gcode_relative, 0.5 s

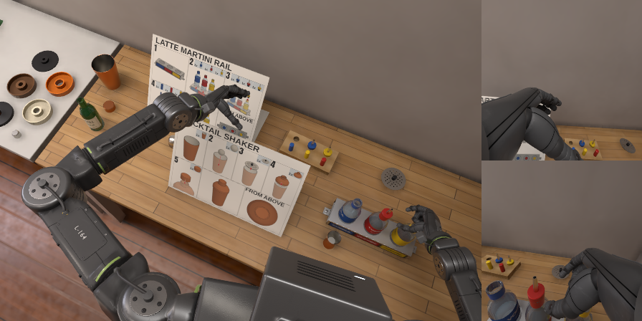R 432 -330 217, 27 52 -81, 90 -44 2, 26, tips 12 13 105, 13 66 105, 5 36 62, -8 34 55, -18 33 50. L 578 150 410, 1 -77 -64, -100 -1 0, 81, tips 13 10 103, 18 -89 104, 3 -90 105, -11 -90 102, -23 -88 86. Base. Camera 56 62 1243, 41 7 -91, 17 -99 0

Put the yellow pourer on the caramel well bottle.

T1 G91 G1 X22.6 Y-24.9 Z17.4 A9.8 B-3.9 C-3.1 S26.3
T2 G91 G1 X0.2 Y-0.4 Z-0.1
